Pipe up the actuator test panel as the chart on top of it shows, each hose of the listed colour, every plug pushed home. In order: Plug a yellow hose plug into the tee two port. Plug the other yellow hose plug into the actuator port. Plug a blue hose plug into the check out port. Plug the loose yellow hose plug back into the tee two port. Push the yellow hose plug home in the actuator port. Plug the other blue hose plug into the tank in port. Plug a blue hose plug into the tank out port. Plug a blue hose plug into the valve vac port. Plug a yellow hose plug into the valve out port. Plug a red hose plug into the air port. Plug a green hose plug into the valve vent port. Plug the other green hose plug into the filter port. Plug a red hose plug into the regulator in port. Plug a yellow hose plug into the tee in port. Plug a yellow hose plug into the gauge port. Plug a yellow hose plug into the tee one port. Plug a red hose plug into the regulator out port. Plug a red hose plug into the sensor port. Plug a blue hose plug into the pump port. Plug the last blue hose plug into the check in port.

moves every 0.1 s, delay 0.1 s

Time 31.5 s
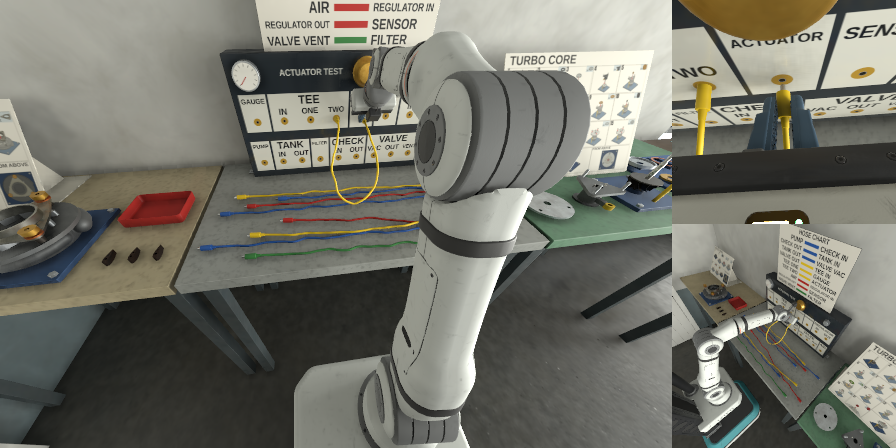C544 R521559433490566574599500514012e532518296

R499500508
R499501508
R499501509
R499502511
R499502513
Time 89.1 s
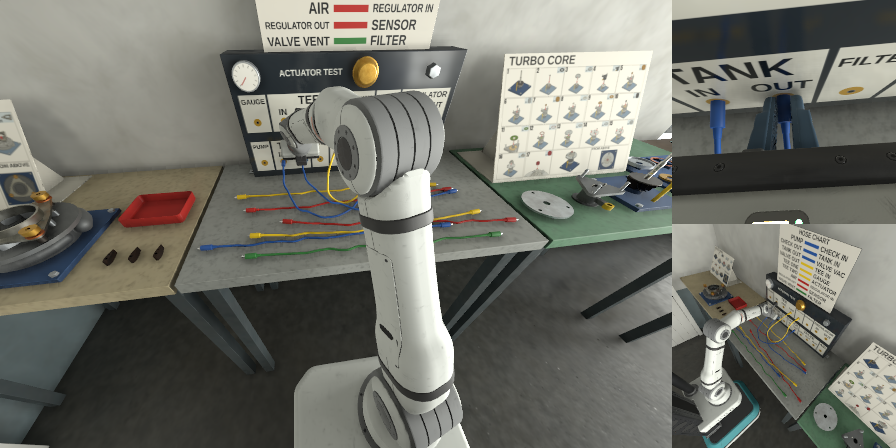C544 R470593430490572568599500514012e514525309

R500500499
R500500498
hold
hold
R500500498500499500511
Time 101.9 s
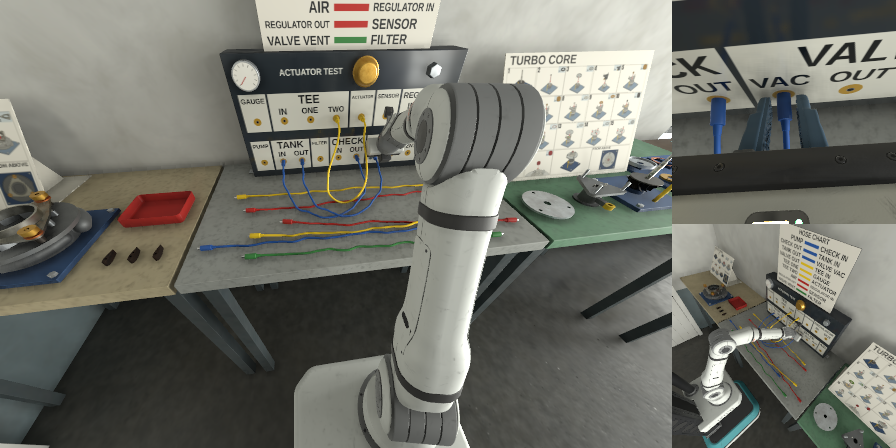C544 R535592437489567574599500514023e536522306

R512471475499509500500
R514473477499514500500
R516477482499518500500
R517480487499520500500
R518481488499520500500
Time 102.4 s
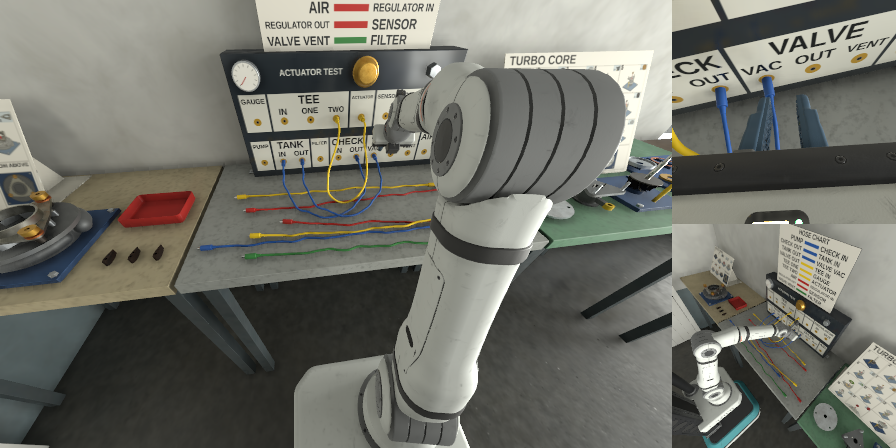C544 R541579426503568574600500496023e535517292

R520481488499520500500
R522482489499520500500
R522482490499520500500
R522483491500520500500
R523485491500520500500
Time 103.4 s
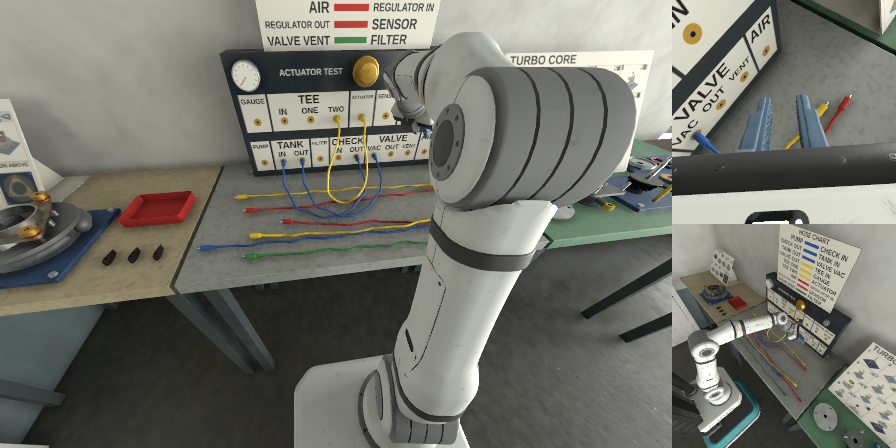C544 R565563415550570551572500430023e534517292

R521517494500520501500
R517522495500519500500
R512526496499519500500
R509527497499520500500
R507528499500520501500
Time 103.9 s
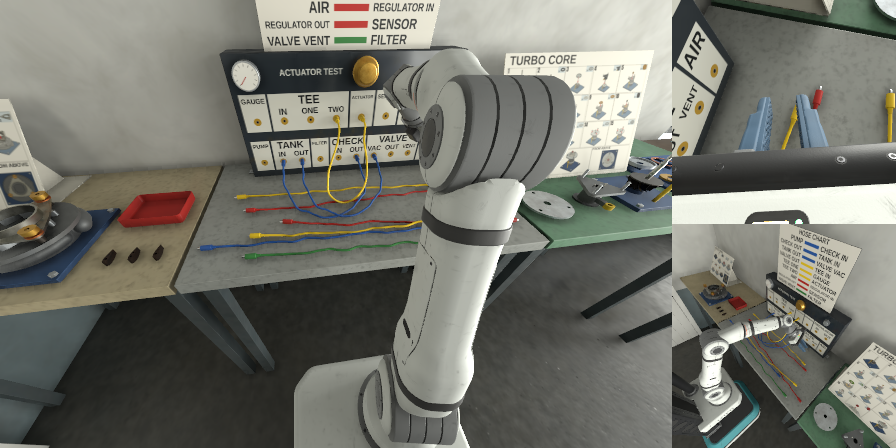C544 R575572412564571530542500409023e534520302

R506529499500519501500
R505531499499518500500
R503532500499515500500
R502529500500509500500
R503523499500504500500
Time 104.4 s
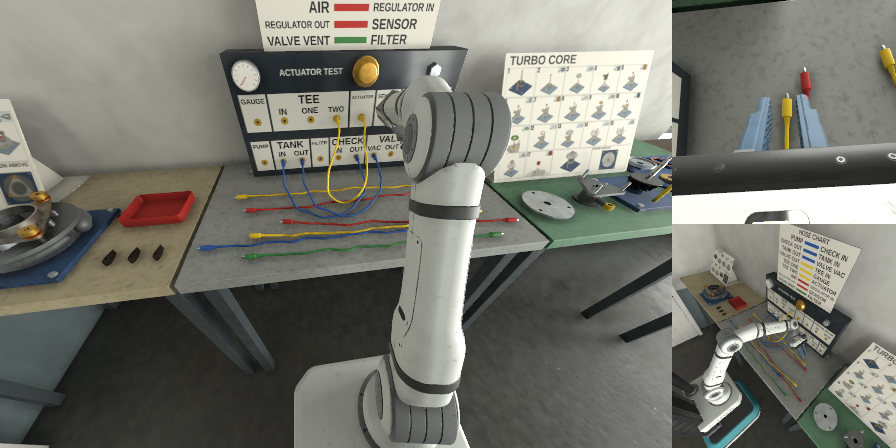C544 R578590411569572505508499400023e535528317

R502513499
hold
hold
hold
R504507500501501501500
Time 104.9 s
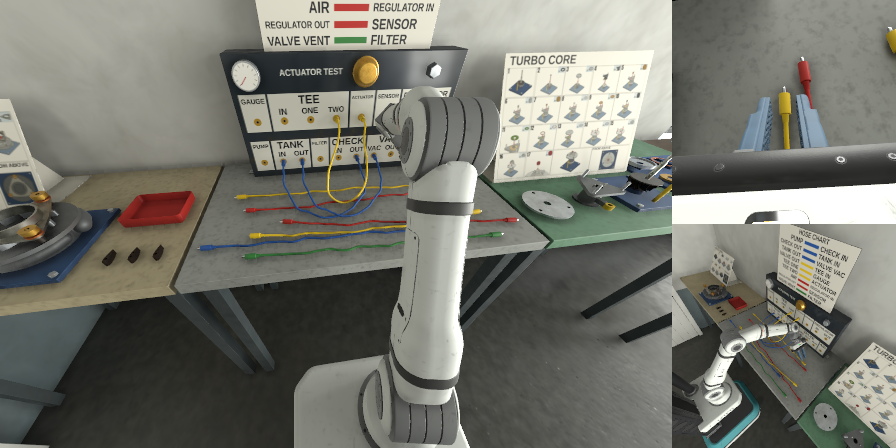C544 R579595411569572504507499400023e535528319

R508514500501502500500
R509520501501502500500
R507521501
R505517500500501500500
R502511500
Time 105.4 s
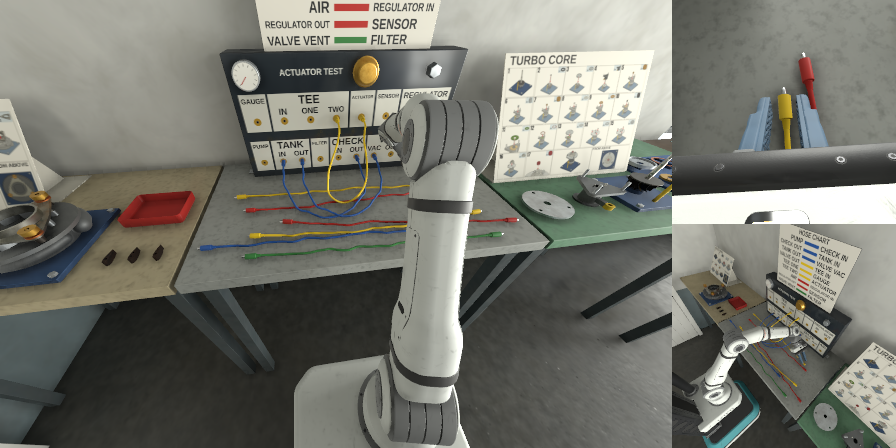C544 R582603411569572503504501400023e537530322

R500506500
hold
hold
R500500500500500500477
hold
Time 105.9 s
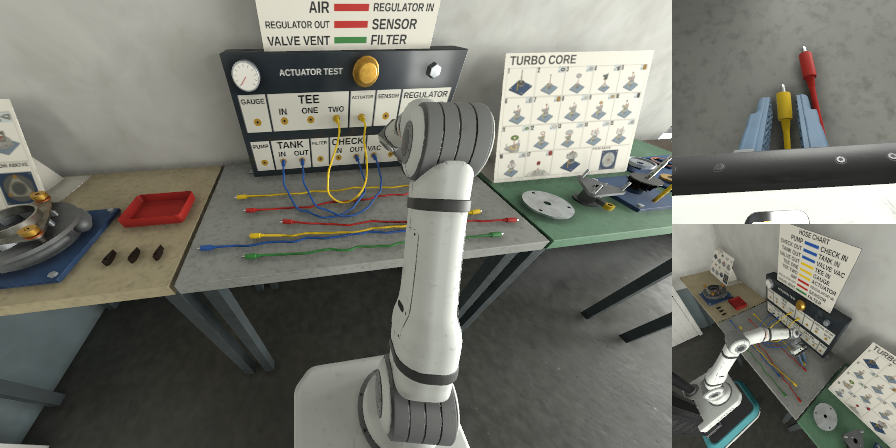C544 R583605411569572503503500400023e537531323

hold
hold
hold
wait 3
R500488499
R499477500500498500500
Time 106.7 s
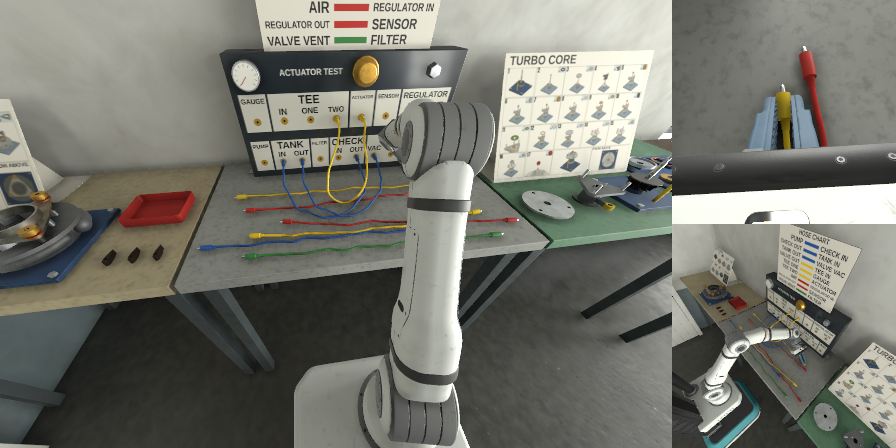C544 R583605411569572503503500400012e537530322

R498473500500492500500
R496477501500486500500
R494481501500483500500
R492484501500481500500
R491487502500480500500
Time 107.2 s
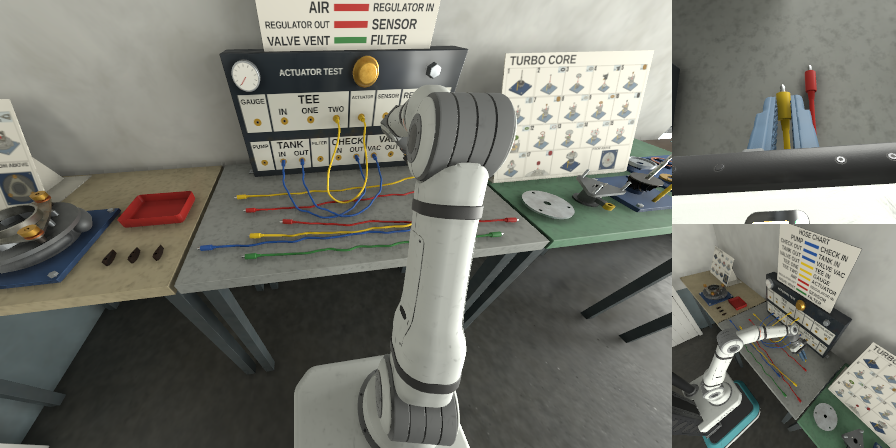C544 R581594412568572514521500402012e536526314

R489488502500480500500
R487490503500481501500
R485491503500481501500
R485493504500481500500
R484495504500481500500
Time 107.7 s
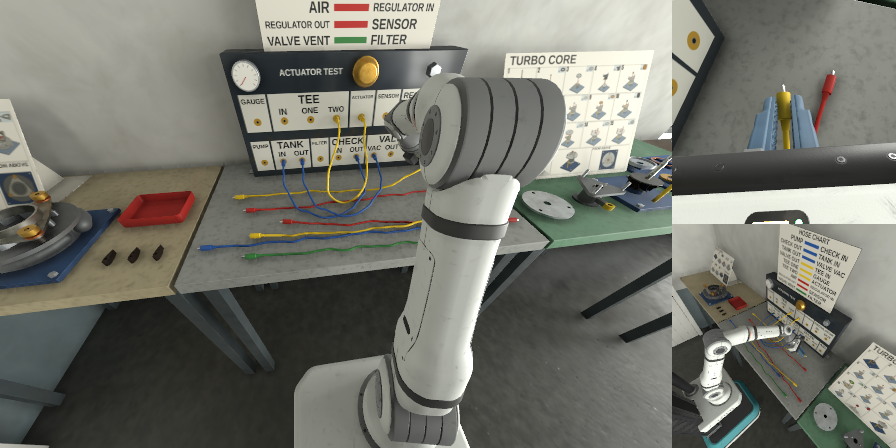C544 R575588413558572537554500416012e535520302

R484497504500480500500
R484498503500480500500
R484498504500481501500
R484498505500481501500
R485499506500480500500
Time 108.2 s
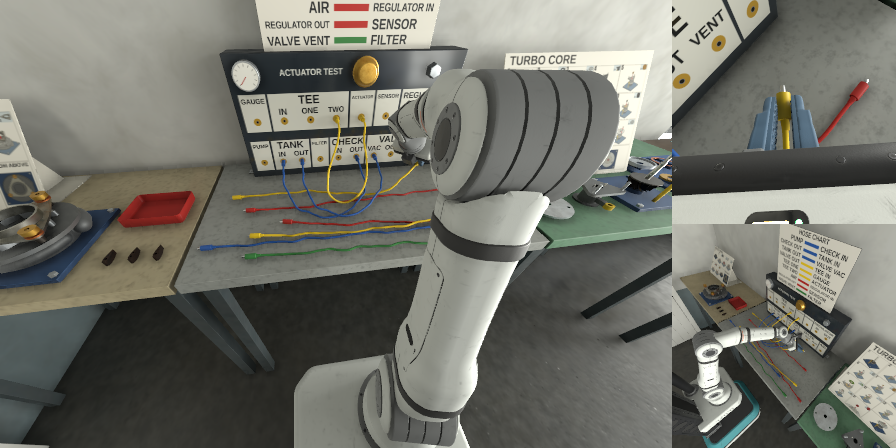C544 R566586415542572556580500440012e535517294

R485500508500480500500
R486500509500481500500
R487500510500481500500
R488501511500480500500
R489502513500480500500
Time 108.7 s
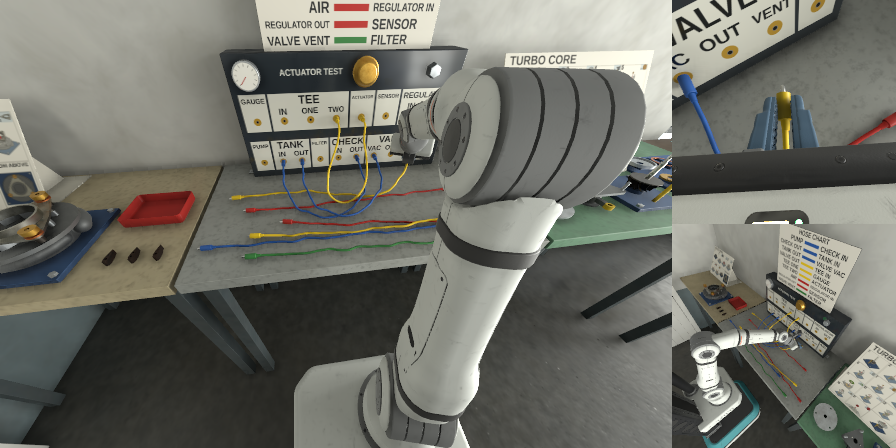C544 R559586420520572567596500471012e536517292

R490502514500480500500
R491503514500481500500
R492503517500482500500
R493504520500485500500
R495505521500491500500
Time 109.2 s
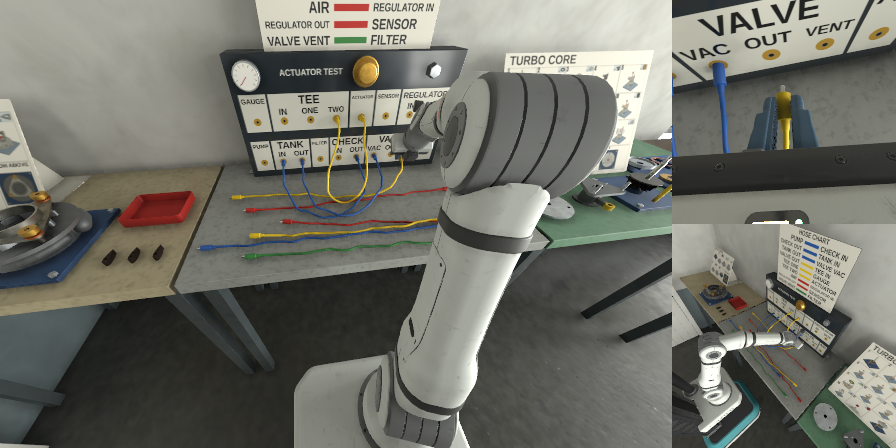C544 R553587428494572569600500509012e540520301

R496504518
R497502511
hold
hold
hold
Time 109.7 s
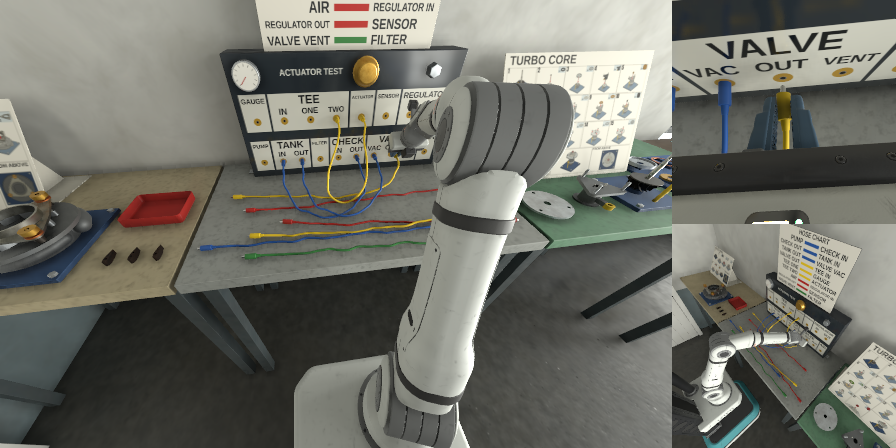C544 R552589435491572569599500514012e541522306

R500505502
R500510504501499500500
R500511505
R500506504
R499502506
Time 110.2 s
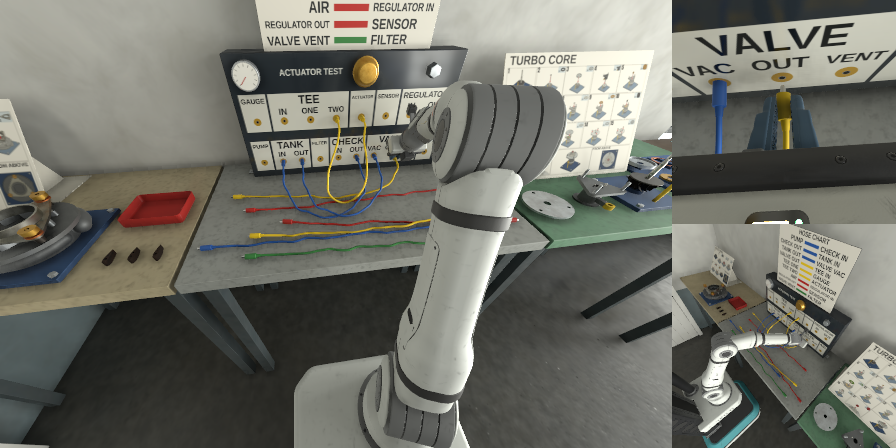C544 R552592436490571569599500514012e541523308

R499501507
R499501507
R499500507
R499501509
R498501511
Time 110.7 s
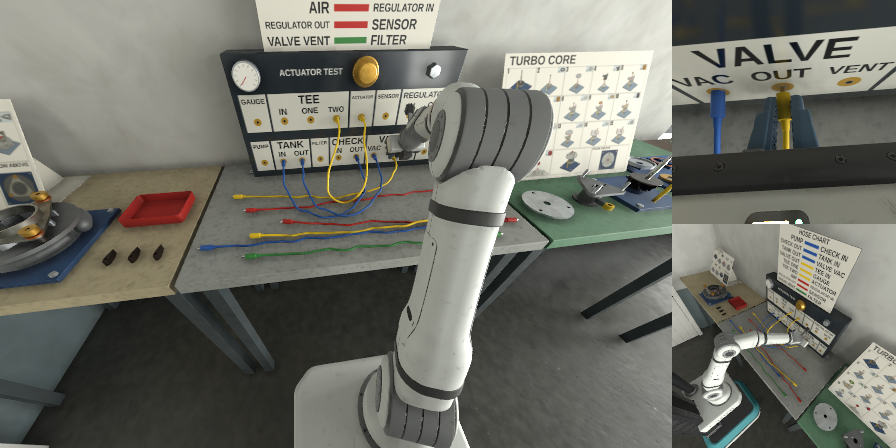C544 R551593440490572569599500515012e541525312

R498502512
R498502514
hold
hold
R499501504
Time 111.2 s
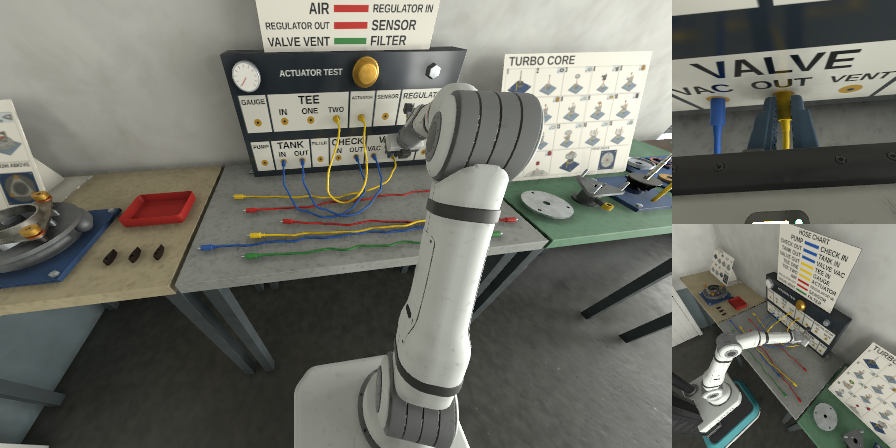C544 R551593442490573568599500514012e541525314

R500500499
R500500498
hold
hold
R500500499500500500511
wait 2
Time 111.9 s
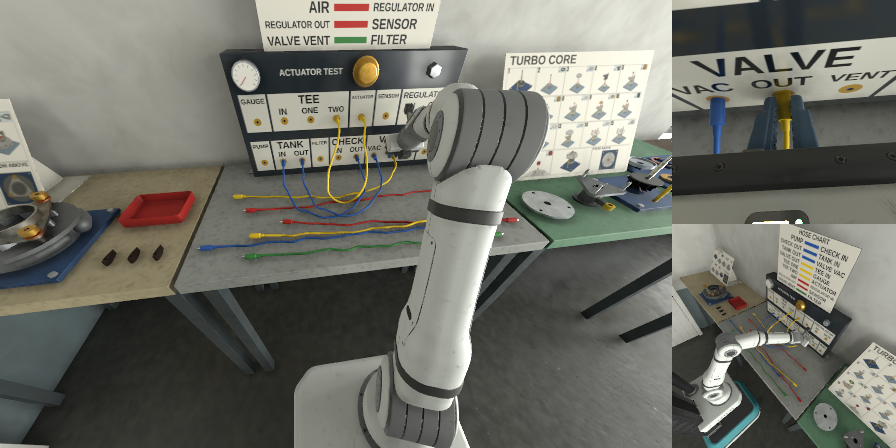C544 R551593441490571570599500514012e541525312

hold
hold
hold
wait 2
R502492492
R503485484
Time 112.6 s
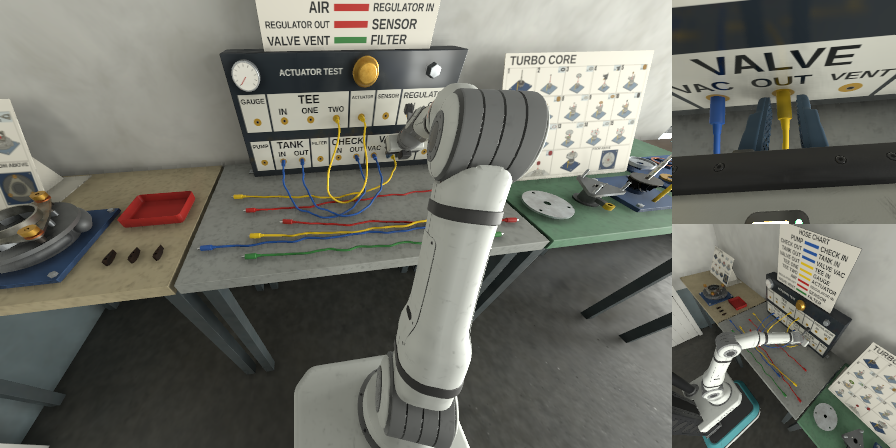C544 R551593440490571570599500514023e541525311

R506479477500504501500
R509480476500509501500
R510484478499514500500
R510489482499517500500
R511493485500518500500
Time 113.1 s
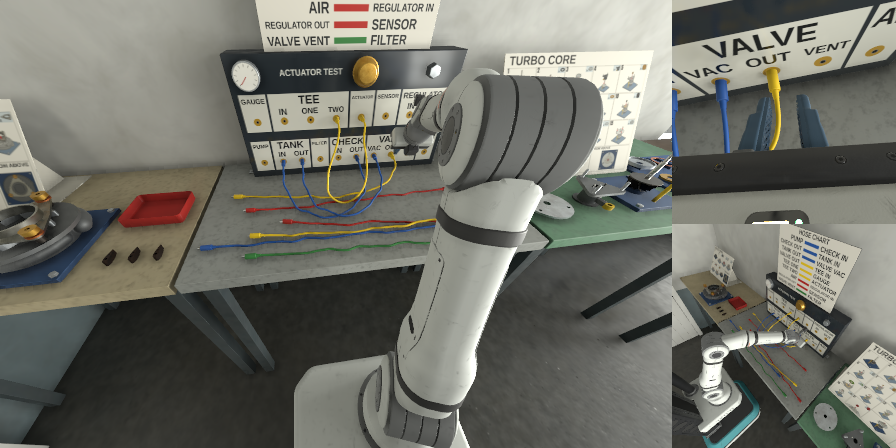C544 R555584429500571570600501499023e539520300

R512494485500518500500
R513495486500519500500
R513497487499519500500
R514498487500519500500
R515499487500519500500
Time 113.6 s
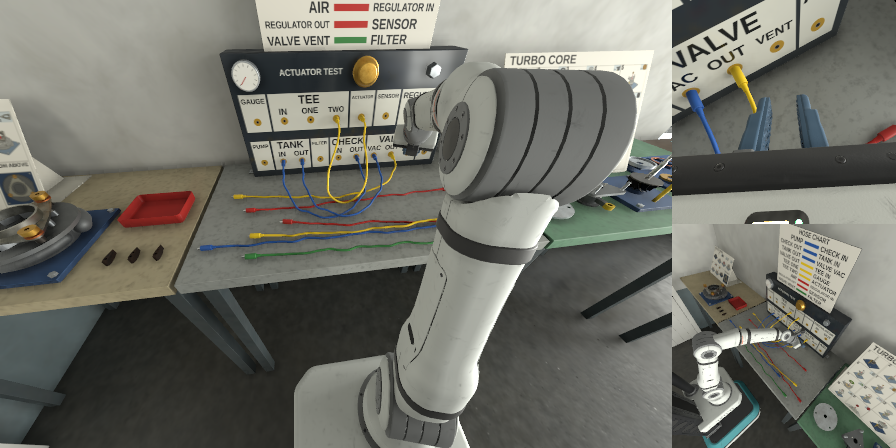C544 R562581422523572566594501466023e537517293

R516499487500519500500
R516500487500519500500
R516501488500519500500
R516502488499519500500
R517502489499519499500
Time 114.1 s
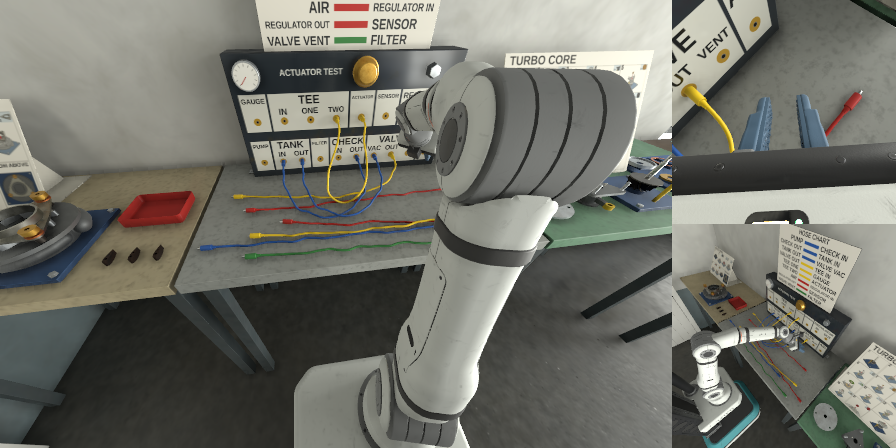C544 R570581415544572554577501436023e536517292

R516503489500518499500
R516504489500518500500
R516504489500519500500
R516506490500519500500
R516507491500518500500
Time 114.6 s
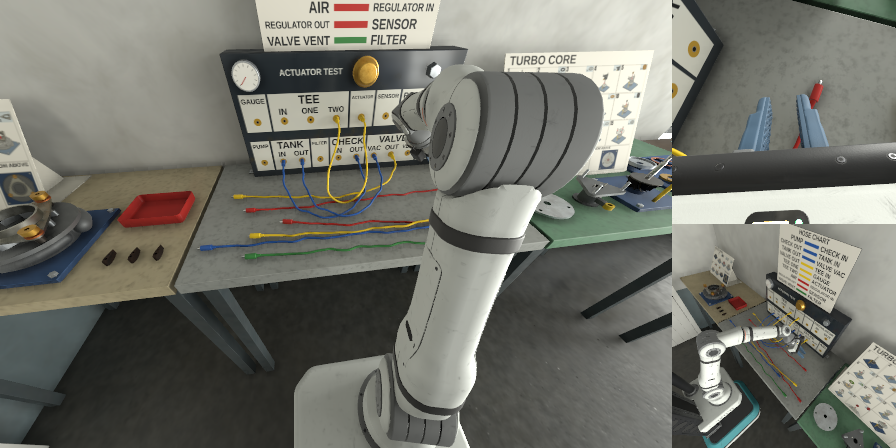C544 R579583409560572536551500414023e536518297

R516508491500518500500
R515510491500519500500
R514513493499517500500
R513515495499514500500
R511517497500510500500
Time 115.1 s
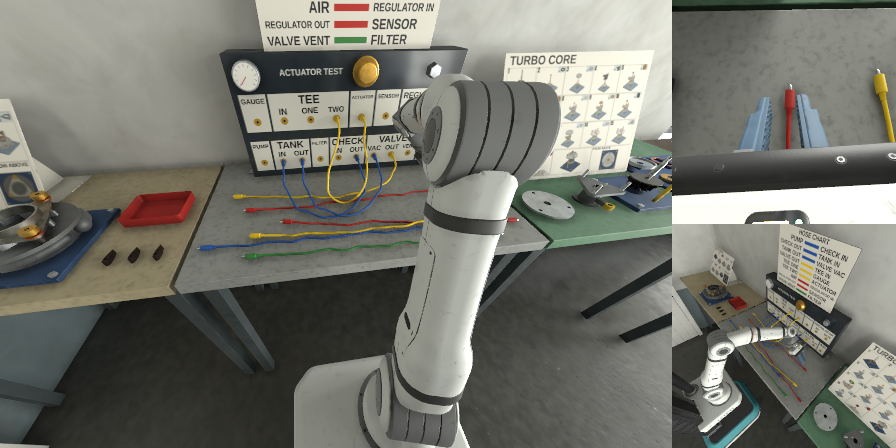C544 R587589405568572515521500402023e537522305

R509517499500505500500
R505512500
hold
hold
hold
R504506501500501500500
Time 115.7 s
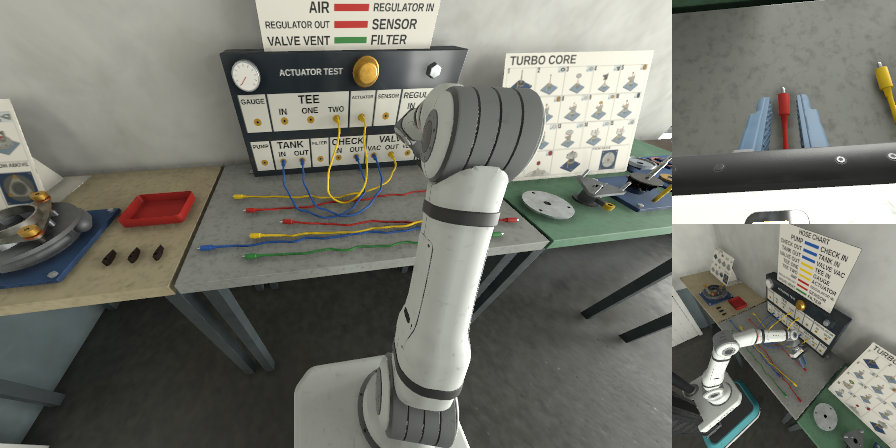C544 R590595404568572510515500401023e539524310

R508513502500502500500
R509519502500502500500
R507520501
R504517501500501499500
R501512501
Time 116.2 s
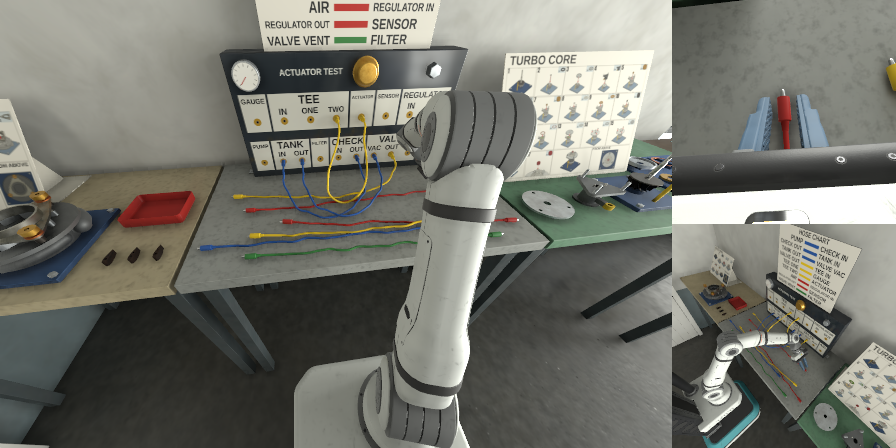C544 R593602405569572509512500401023e540526314

R499506500
hold
R500500500
R500500500500500500477
hold
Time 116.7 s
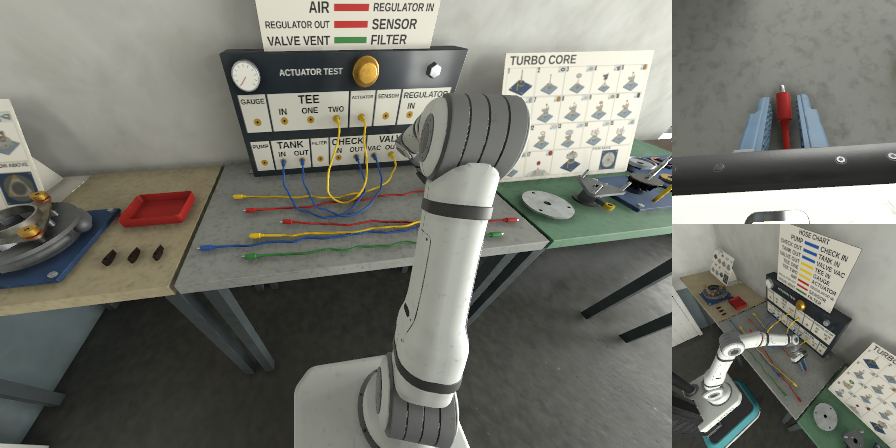C544 R593605405569572508512500401023e540527315

hold
hold
hold
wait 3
R500489500
R500479500500498500500
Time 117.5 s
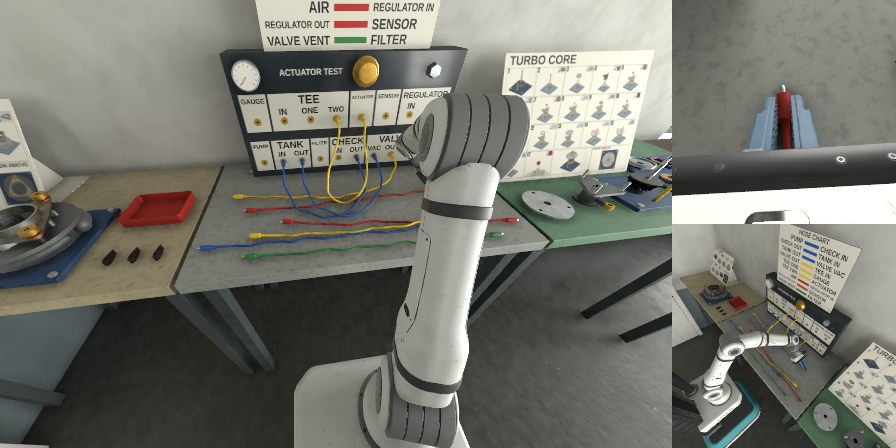C544 R593605405569572508512500401012e540527315

R500475501500493500500
R500478502500487500500
R499482503500483500500
R498484503501482500500
R498487505500482500500
